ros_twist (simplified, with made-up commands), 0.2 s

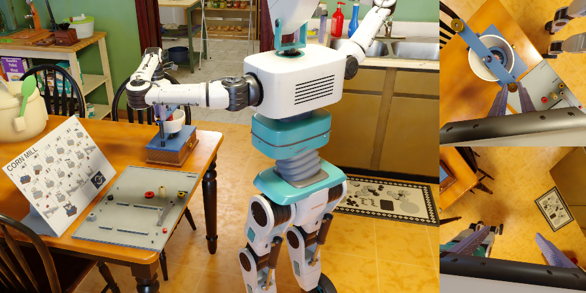R 364 -355 1215, 0 0 -100, 0 -100 0, 128. L 480 334 995, 0 0 -100, -98 -20 0, 27. Base. Camera -1022 916 1732, 76 -43 -49, -51 -86 -3

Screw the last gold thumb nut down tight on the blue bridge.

right_twist: {linear: {x: 0.000, y: 0.000, z: 0.000}, angular: {x: 0.00, y: 0.00, z: 0.00}}
right_gripper: {position: 0.128}
left_twist: {linear: {x: 0.000, y: 0.002, z: 0.000}, angular: {x: 0.00, y: 0.00, z: -2.09}}
left_gripper: {position: 0.000}
cmd_vel: {linear: {x: 0.000, y: 0.000}, angular: {z: 0.00}}
